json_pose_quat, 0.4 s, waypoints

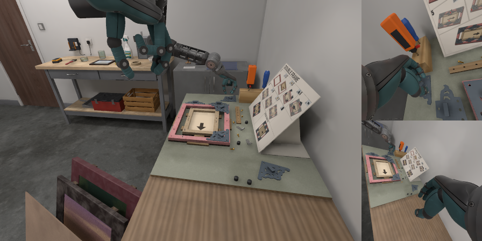R 381 -401 1299, 0 0 -100, 57 82 0, 34, tips 15 22 124, 24 71 125, 6 71 125, -10 40 66. L 348 439 922, 1 -1 -100, -80 -61 0, 25, tips 15 -27 124, 24 -66 125, 6 -67 125, -10 -40 66. Base. Camera 598 -671 1392, -41 75 -52, 89 45 -5
{"right": {"position": [0.381, -0.401, 1.299], "rotation": [0.002, 0.300, 0.954, 0.001], "gripper": 0.034, "thumb": [0.015, 0.022, 0.124], "index": [0.024, 0.071, 0.125], "middle": [0.006, 0.071, 0.125], "ring": [-0.010, 0.040, 0.066]}, "left": {"position": [0.348, 0.439, 0.922], "rotation": [0.002, 0.896, -0.444, 0.005], "gripper": 0.025, "thumb": [0.015, -0.027, 0.124], "index": [0.024, -0.066, 0.125], "middle": [0.006, -0.067, 0.125], "ring": [-0.010, -0.040, 0.066]}, "base": [0.000, 0.000, 0.000]}

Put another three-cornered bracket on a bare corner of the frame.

{"left": {"position": [0.346, 0.484, 0.902], "rotation": [0.000, 0.964, -0.268, 0.003], "thumb": [0.015, -0.026, 0.124], "ring": [-0.010, -0.041, 0.065]}}
